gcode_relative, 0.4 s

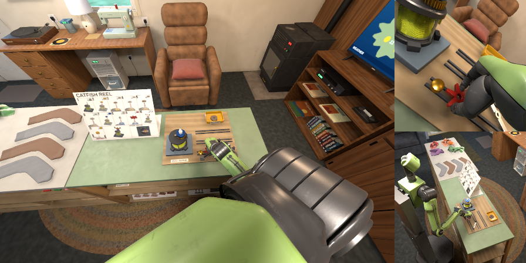R 382 -276 36, 0 0 -100, 94 -33 0, 12, tips 15 27 124, 15 65 125, 7 44 66, -10 41 58. Base. Head -31 56. Camera 111 -37 759, 48 -29 -83, -51 -86 0

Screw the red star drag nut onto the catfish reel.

G91 G1 X3.0 Y2.9 Z69.1 A0.0 B-0.1 C-4.6 S0.0
M100 (middle) 0.1 1.0 -2.1
M100 (ring) 0.0 1.0 -1.0
